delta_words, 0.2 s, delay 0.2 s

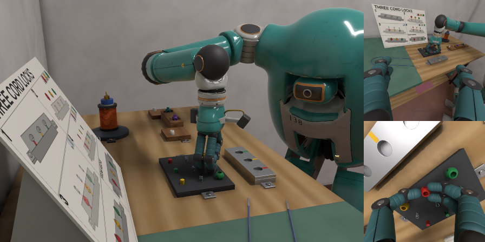R 59 326 723, 0 100 0, -36 -1 -93, 10, tips 0 -14 129, 12 13 130, -12 13 130. L 383 122 549, -91 33 26, 24 -8 97, 126, tips 0 75 145, 12 -74 147, -12 -74 147. Base. Camera 338, 0 29 96, 100 2 0

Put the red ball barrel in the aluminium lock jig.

R up 15 tipaway 0 close 2t500500500i500499500m500499500
